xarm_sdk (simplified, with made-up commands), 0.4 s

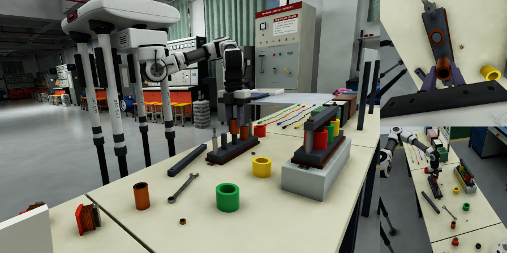R 632 57 116, 0 0 -100, 100 2 0, 33. Base. Camera 1083 -609 312, -70 67 -25, 71 70 -7
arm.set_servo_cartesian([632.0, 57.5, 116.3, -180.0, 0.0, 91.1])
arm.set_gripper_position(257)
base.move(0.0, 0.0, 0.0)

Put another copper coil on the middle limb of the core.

arm.set_servo_cartesian([632.2, 57.6, 77.5, -180.0, 0.0, 91.1])
arm.set_gripper_position(0)
base.move(-0.1, 0.0, 0.0)
